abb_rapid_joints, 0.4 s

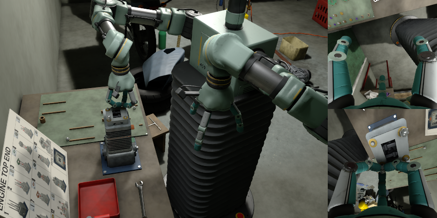R joints 104 25 -96 110 -110 103 -61, 437 -67 241, 0 0 -100, 39 -92 0, 8, tips 0 -12 131, 11 6 131, -11 6 131. L joints 126 62 -91 122 -109 135 -76, 339 302 386, 0 0 -100, 0 -100 0, 142, tips 0 82 147, 71 -41 147, -71 -41 147. Torso joints 376. Base. Camera 790 778 971, -41 -66 -63, -86 51 3
T_ROB_R: MoveAbsJ [104.0,24.7,-96.2,109.9,-110.2,102.9,-61.2], vmax, fine, tool0;
T_ROB_R: g_MoveTo 8.0;
T_ROB_R: Set_thumb [0.0,-11.9,131.4];
T_ROB_R: Set_index [10.6,5.8,131.5];
T_ROB_R: Set_middle [-10.6,5.7,131.5];
T_ROB_L: MoveAbsJ [126.2,62.5,-90.7,122.4,-109.0,135.5,-76.0], vmax, fine, tool0;
T_ROB_L: g_MoveTo 142.1;
T_ROB_L: Set_thumb [0.0,82.0,146.6];
T_ROB_L: Set_index [71.1,-41.0,146.5];
T_ROB_L: Set_middle [-71.1,-41.0,146.5];
Set_torso [376.2];
Set_base [0.0,0.0,0.0];

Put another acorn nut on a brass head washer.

T_ROB_R: MoveAbsJ [103.5,24.6,-96.6,110.4,-111.1,102.4,-60.3], vmax, fine, tool0;
T_ROB_R: g_MoveTo 0.0;
T_ROB_R: Set_thumb [0.0,-6.3,128.0];
T_ROB_R: Set_index [1.4,0.8,125.1];
T_ROB_R: Set_middle [-1.4,0.4,125.1];
